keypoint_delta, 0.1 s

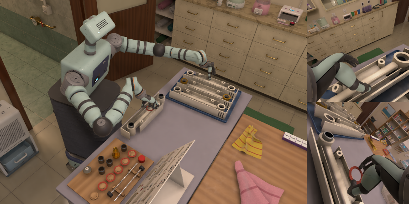R 21 1036 1021, 0 100 -1, 99 0 -14, 24, tips 14 14 91, 13 64 92, 5 38 54. L 437 1036 1347, 32 90 -30, -50 -11 -86, 66, tips 13 0 104, 18 -79 105, 3 -79 105. Base. Camera 1968, 3 69 72, 100 -4 0

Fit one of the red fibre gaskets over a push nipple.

R524498548515501498485501506t500508498i501493498m500500500 L500500500498500496502501504t500500500i500500500m500500500 B500500500
